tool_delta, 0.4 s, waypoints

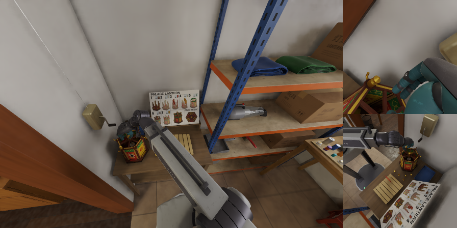R -290 623 422, -11 99 12, -99 -10 -13, 27, tips 15 26 122, 24 69 123, 6 69 122, -9 31 79, -18 32 70. Base. Camera 880, 0 70 72, 100 0 0

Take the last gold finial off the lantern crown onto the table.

R538536517511514505501m500499500r500500499l500500500 B500500500
